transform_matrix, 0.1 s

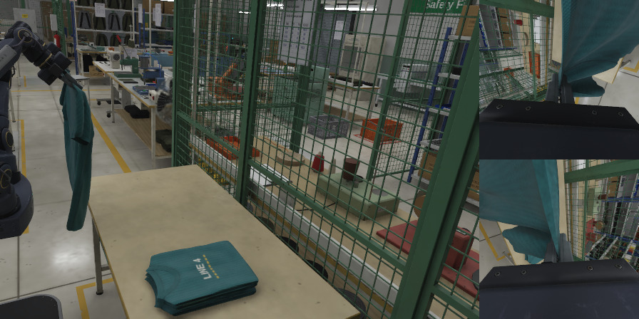R 369 -201 639, 72 0 -69, 69 0 72, 3. L 367 197 639, 72 0 -69, -69 0 -72, 3. Base. Camera 222 -1622 904, 48 81 -35, 87 -48 8
right matrix: -0.001 0.694 0.720 0.369 1.000 0.002 0.000 -0.201 -0.001 0.720 -0.694 0.639; gripper: 0.003
left matrix: 0.002 -0.695 0.719 0.367 -1.000 -0.002 0.000 0.197 0.001 -0.719 -0.695 0.639; gripper: 0.003
base: 0.000 0.000 0.000

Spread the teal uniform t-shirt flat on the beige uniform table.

right matrix: -0.001 0.779 0.627 0.359 1.000 -0.001 0.003 -0.202 0.003 0.627 -0.779 0.593; gripper: 0.002
left matrix: 0.002 -0.776 0.631 0.359 -1.000 -0.003 -0.001 0.196 0.002 -0.631 -0.776 0.593; gripper: 0.002
